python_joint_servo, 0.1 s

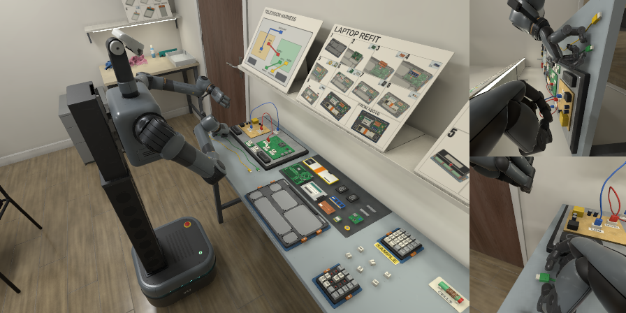R joints 36 13 -70 97 7 -64 97, 471 196 7, -9 50 -86, 100 2 -10, 10, tips 17 28 108, 26 65 109, 6 44 75, -13 40 66. L joints 26 77 -47 82 -20 50 24, 603 298 114, 70 -32 -64, 26 95 -19, 0, tips 15 -43 107, 24 -50 109, 6 -44 70, -13 -41 63. Torso joints 630. Base. Camera -11 -1042 877, 33 71 -62, 89 -46 -6
right.servo_j([0.622, 0.221, -1.216, 1.690, 0.127, -1.112, 1.694])
right.gripper.move(0.010)
right.move_thumb(0.017, 0.028, 0.108)
right.move_index(0.026, 0.065, 0.109)
right.move_middle(0.006, 0.044, 0.075)
right.move_ring(-0.013, 0.040, 0.066)
left.servo_j([0.456, 1.336, -0.822, 1.428, -0.350, 0.878, 0.427])
left.gripper.move(0.000)
left.move_thumb(0.015, -0.043, 0.107)
left.move_index(0.024, -0.050, 0.109)
left.move_middle(0.006, -0.044, 0.070)
left.move_ring(-0.013, -0.041, 0.063)
torso.move(0.630)
base.move(0.000, 0.000, 0.000)

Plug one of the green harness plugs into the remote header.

right.servo_j([0.618, 0.220, -1.225, 1.674, 0.116, -1.095, 1.704])
right.move_thumb(0.017, 0.028, 0.107)
right.move_ring(-0.013, 0.040, 0.067)
left.servo_j([0.456, 1.335, -0.822, 1.426, -0.350, 0.879, 0.426])
left.move_thumb(0.019, -0.049, 0.104)
left.move_index(0.024, -0.044, 0.105)
